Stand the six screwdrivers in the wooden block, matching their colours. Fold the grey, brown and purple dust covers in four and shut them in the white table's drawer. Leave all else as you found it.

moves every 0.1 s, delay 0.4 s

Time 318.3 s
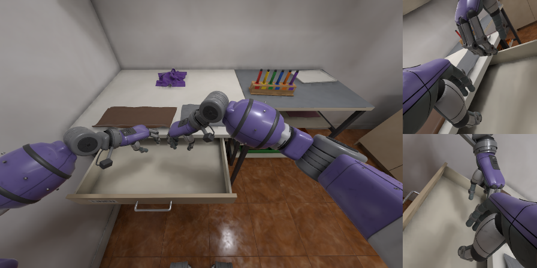C548 R480602328498600501401498512040t515520624i521574625m504574625r488575622e570565293 L450609339513597521425524438040t515481624i524425625m506425625r490460566e390566250 E500549

R473502502500487499500 L500494533496515508500
R477502501499489499500 L499495529496513507500
R481501501500491500500 L499496524497510506500
R485501501500493500500 L499497518498508505500
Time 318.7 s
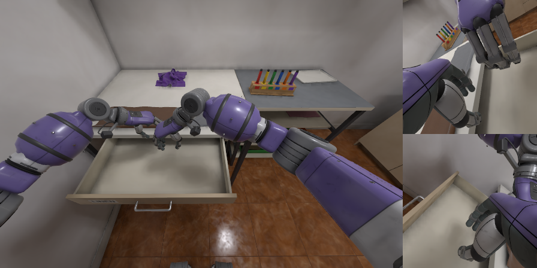C548 R468603329499600501400499492040t515520624i521574625m504574625r488575622e556563297 L450606353507599512410511457040t515481624i524425625m506425625r490460566e401566270 E500549

R490501500500495500500 L500499513499506503500
R495500500 L500499507499503502500
hold
hold
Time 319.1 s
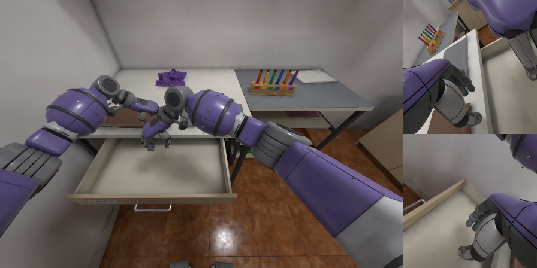C548 R459604329500600500403500477040t515520624i521574625m504574625r488575622e544561298 L449604363500600506404501473040t515481624i524425625m506425625r490460566e413560286 E500549

hold
hold
hold
B506497495
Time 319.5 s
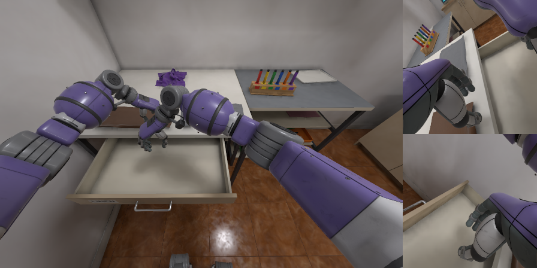C548 R458604329500600500403500475040t515520624i521574625m504574625r488575622e542560298 L449604365498600505403499476040t515481624i524425625m506425625r490460566e415559288 E500549

B518492488
B530486479
R502502505 B540481472
B548477466
B552474463
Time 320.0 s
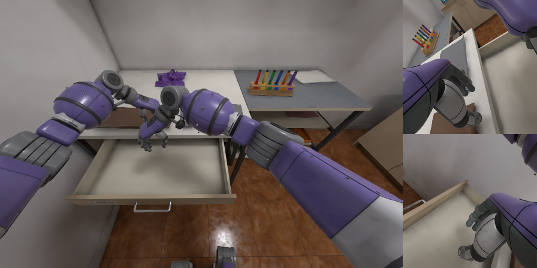C548 R458604330500600501403500476040t515520624i521574625m504574625r488575622e543560300 L449604366498600506403500476040t515481624i524425625m506425625r490460566e416559290 E500549

B555473461
B554473462
B550475464
B543479469
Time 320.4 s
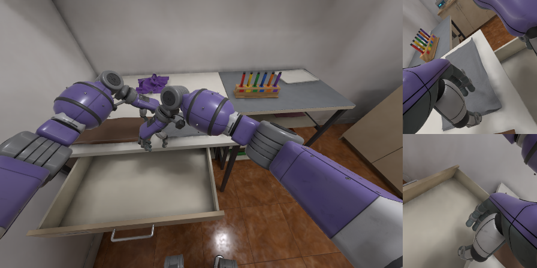C548 R458604329500600500403500476040t515520624i521574625m504574625r488575622e543560299 L449604365498600505403500476040t515481624i524425625m506425625r490460566e415559288 E500549

B535483474
B524489483
B512495491
hold
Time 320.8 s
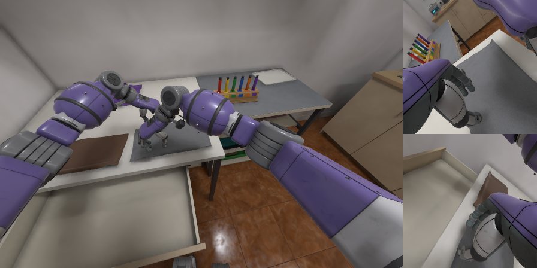C549 R458604329500600500403500476040t515520624i521574625m504574625r488575622e542560298 L449604365498600505403499476040t515481624i524425625m506425625r490460566e415559288 E500549

hold
hold
hold
hold
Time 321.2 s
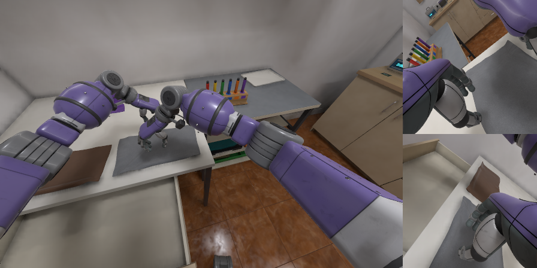C549 R458604329500600500403500476040t515520624i521574625m504574625r488575622e542560298 L449604365498600505403499476040t515481624i524425625m506425625r490460566e415559288 E500549

hold
hold
R499505500 L499505500
R498511501 L499511500
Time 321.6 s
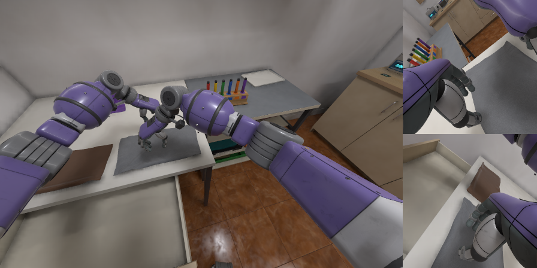C548 R458604329500600500403500476040t515520624i521574625m504574625r488575622e542560298 L449604365498600505403499476040t515481624i524425625m506425625r490460566e415559288 E500549

R497517501500499500500e495501499 L498517500499499500500
R496519502e494498500 L497519501
R496520502e493498500 L498520501
R496520502e493498500 L498520500500500499500
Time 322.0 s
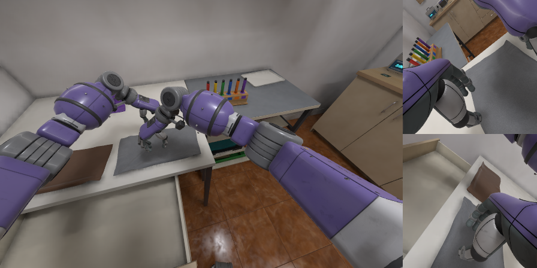C548 R458606329500600500403500476040t515520624i521574625m504574625r488575622e542561298 L449606365498600505403499476040t515481624i524425625m506425625r490460566e415560288 E500549

R498520502500499500500e493498500 L498520500500499499500
R498521501e493499500 L499521500
R499518500e495499500 L500518500
R500515500e496500499 L499515500
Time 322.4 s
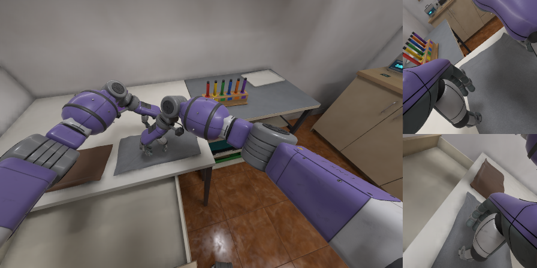C548 R456615330500600500403500475040t515520624i521574625m504574625r488575622e539560298 L448615365499600504403500475040t515481624i524425625m506425625r490460566e418562288 E500549

R500511501e497501499 L500511500
R500508500e497502499 L500508500
R500504500
hold
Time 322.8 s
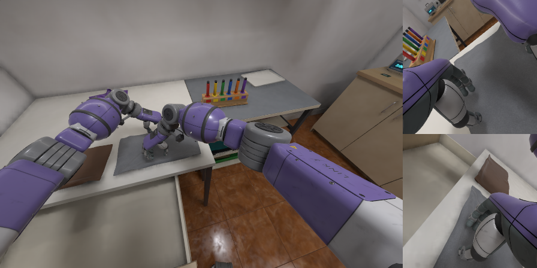C548 R456623331500600500403500474040t515520624i521574625m504574625r488575622e536560298 L447623365499600504403500474040t515481624i524425625m506425625r490460566e421564289 E500549

hold
hold
hold
hold
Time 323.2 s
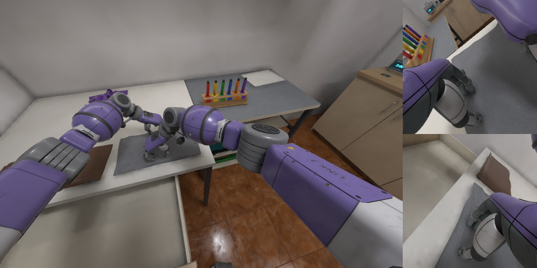C548 R456625331500600500403500474040t515520624i521574625m504574625r488575622e535560297 L447625365499600504403500474040t515481624i524425625m506425625r490460566e421564289 E500549

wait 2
R500501500 L499501500
R500502500 L499502500
R500504500 L500503500
R500504500 L501504500
R500505500 L500505500
hold
R501504500
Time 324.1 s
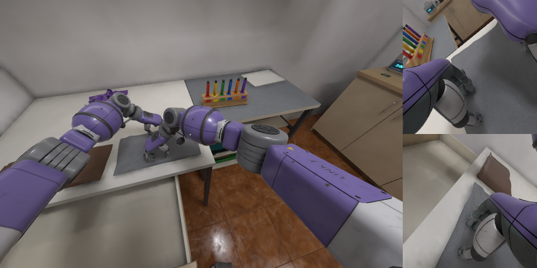C548 R456625331500600500403500474040t515520624i521574625m504574625r488575622e535561297 L447625365499600504403500474040t515481624i524425625m506425625r490460566e422565289 E500549

hold
Rt500505500i500496500m500496500r500495500 Lt500495500i500504500m500504500
hold
Rm500496500r500495500 Lt500495500m500504500
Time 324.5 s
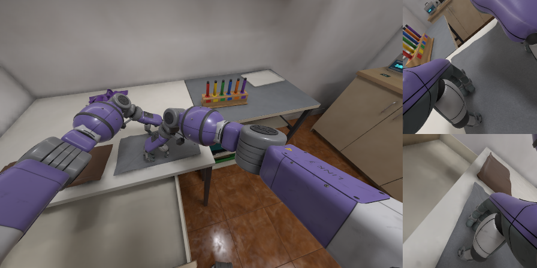C548 R455626331500600500403500474040t515519624i521574625m504574625r488575622e535561297 L447626366499600505403501474040t515481624i524426625m506426625r490460566e422565289 E500549

Rt500504500i500496500m500496500r500495500 Lt500495500i500504500m500504500
Rt500504500i500496500m500496500r500495500 L499504500m500504500
R500503500t500504500i500496500m500496500r500495500 Lt500496500i500504500m500504500
Rt500505500i500496500m500496500r500495500 Lt500495500i500504500m500504500
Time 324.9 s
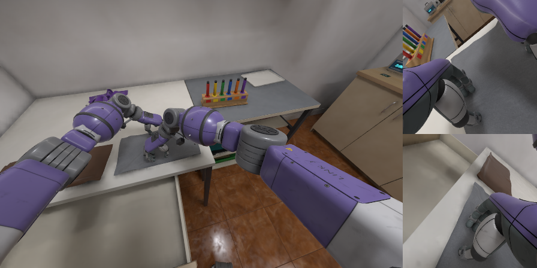C548 R455626331500600500403500474035t515521624i521571625m504570625r488571622e535561297 L447626366499600505403501474035t515478624i524429625m506429625r490460566e422565289 E500549

Rt501505500i500496500m500496500r500495500 Lm500504500
R501504501t501506500i500496500m500496500r500495500 Lt500495500i500504500m500504500
Rt501506500i500496500m500496500r500495500 Lt500495500i500504500m500505500
R501504500t500506500i500496500m500496500r500495500 Lt500495500m500505500
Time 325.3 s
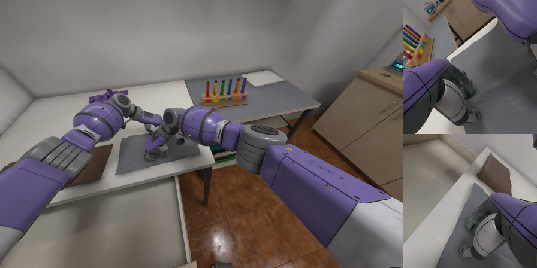C548 R455626331500600500403500474029t514523624i521567625m504566625r488565622e535561297 L447626366499600504403500474027t515475624i524432625m506433625r490460566e422564289 E500549

Rt500506500i500496500m500496501r500495500 Lt500495500i500504500m500505500
Rt500506500i500495500m500496501r500495500 Lt500495500i500504500m500505500
Rt500506499i500495500m500496500r500495500 Lt500494500m500505500
Rt500507500i500495500m500495500r500495500 Lt500494499i500504500m500505500
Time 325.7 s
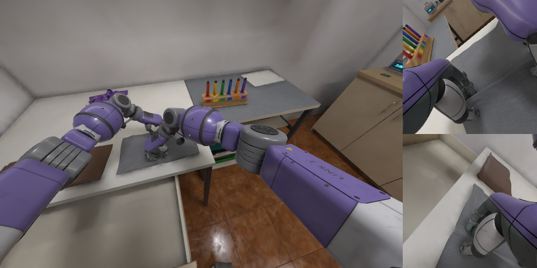C548 R455626331500600500403500474019t515527625i521562625m504561625r488559622e535561297 L447626366499600504403500474018t515470625i524437625m506438625r490460566e422564289 E500549

Ri500495500m500495500r500495500 Lt500493499i500504500m500505500
Rt501506500i500494500m500495500r500495500 Lt500498499m500506499
Rt501501499i500494499m500494500 Li500504500m500500499
Ri500493499m500499500 Li500505500
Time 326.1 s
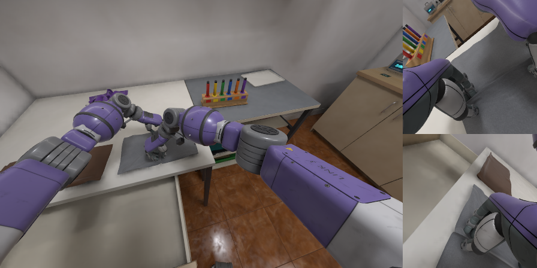C548 R455626331500600500403500474009t514533625i521557626m504556625r488552622e535561297 L447626366499600505403500474010t515467625i524441625m506443626r490460566e422564289 E500549

Rt501515496i500493497m500497498 L499505499
R502504501t504533487i499485493m501493495
Rt506547475i498477487m501488493 Lt502481494i497508497m499508497r500500498
R501504500t507548471i496474485m501486492 Lt505465484i496515493m499516492r500500497
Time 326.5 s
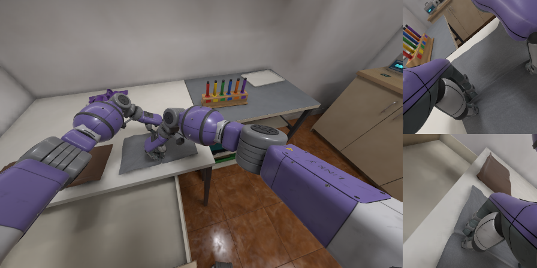C548 R455625331499600500404500474005t515532625i521552626m504553626r488547622e535561297 L447626366499600505403500474007t515467625i524445625m506445625r490460566e422564289 E500549

Ri495475486m501487493 Lt507455473i494521488m498521487
Ri497474485 Lt507457474i494521488m499521487r500500497
R501505499 Li493520489r500500497
Lt507457474i493522489
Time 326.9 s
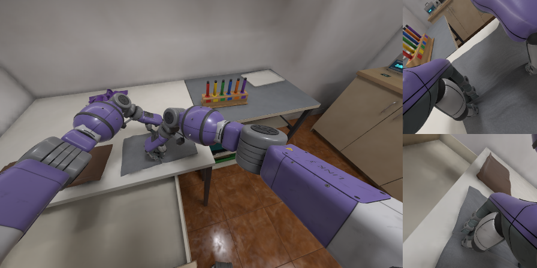C548 R455625331499600500403500474000t515536625i522551625m503552624r487548623e535561297 L448626366499600504403501474002t514464624i524447625m506446625r490460565e422565289 E500549

Lr500500497
Lm498522487
Li493523488r500499497
Lt507456474
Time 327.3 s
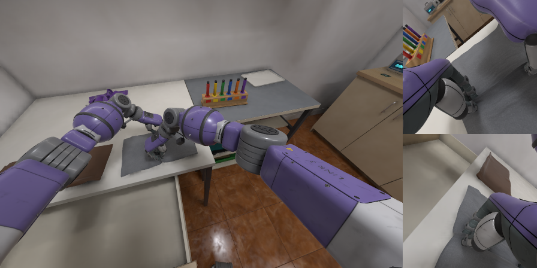C548 R455626331499600500403500474000t516537625i521551625m509552625r487548623e535561297 L447626366499600504403500474000t515462624i524447625m506446625r490460561e422565289 E500549

Lt507456473r500499498
Lm497522486r500499498
Lt507455473
R501501499 L499501500r500499499
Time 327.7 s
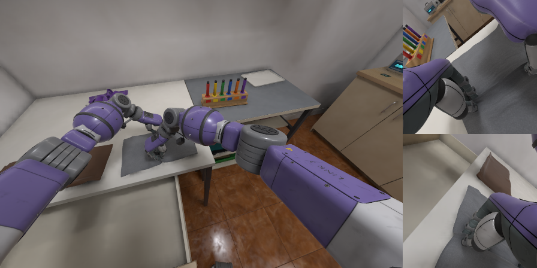C548 R455626331499600500403500474000t516537625i521551625m509552625r487548623e535561297 L447626366499600504403501474000t515462624i524448625m507447625r490459558e422565289 E500549

R501495499 L499495500
R501486500 L499487500i493524488
R500479500 L499479500
R501477499 L499476500
R501477500 L499476500
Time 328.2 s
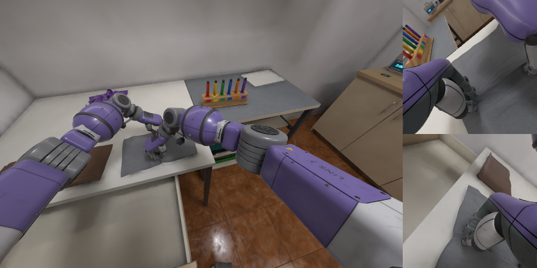C548 R456625331500600500403500474000t516537625i521551625m509552625r487549623e536560297 L447625365499600504403500474000t515462624i524447626m507447625r490457556e421564288 E500549

R501477500 L500476500i493525487
R500477500 L500476500
R500479500e504484506 L499478500
R500481500e503483506 L500481500
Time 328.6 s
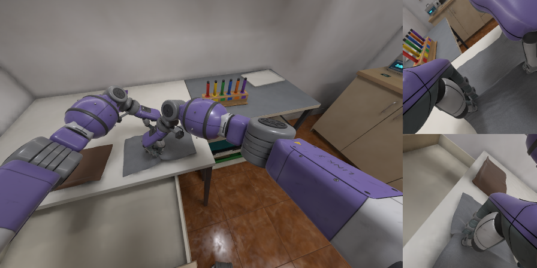C548 R456615331500600500403500474000t516537625i521551625m509552625r487549623e539556300 L447615365499600504403500474000t515462624i524447626m507448625r490457556e417562288 E500549

R501486500 L500485500
R501490500 L500489500499500501500
R500493500 L499494500
L500498500500500500500
